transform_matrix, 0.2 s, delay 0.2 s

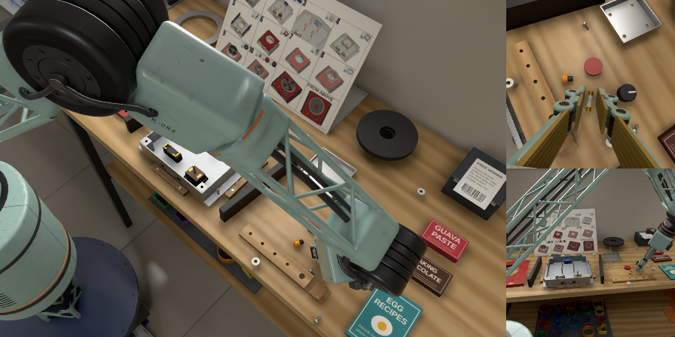R -166 -785 35, 43 4 -90, 10 -100 0, 22. Base. Camera -534 -585 947, 54 -6 -84, -12 -99 0
matrix: 0.900 0.097 0.425 -0.166 0.087 -0.995 0.044 -0.785 0.428 -0.003 -0.904 0.035; gripper: 0.022
base: 0.000 0.000 0.000

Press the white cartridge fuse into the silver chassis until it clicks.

matrix: 0.901 0.097 0.423 -0.167 0.087 -0.995 0.042 -0.785 0.425 -0.001 -0.905 0.033; gripper: 0.000
